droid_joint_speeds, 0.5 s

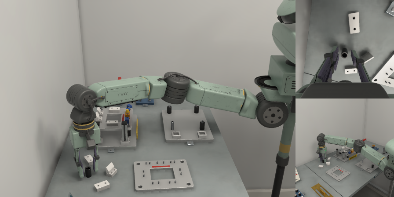R joints -1 104 -92 47 -78 98 -72, 838 284 32, 0 0 -100, -86 -50 0, 36. Torso joints 569. Base. Camera 537 1150 669, 11 -91 -40, -99 -12 -1

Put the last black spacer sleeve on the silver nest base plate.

[0.00, 0.00, 0.00, 0.00, 0.00, 0.00, 0.00, 0.99, 0.000, 0.000, 0.000, 0.000]
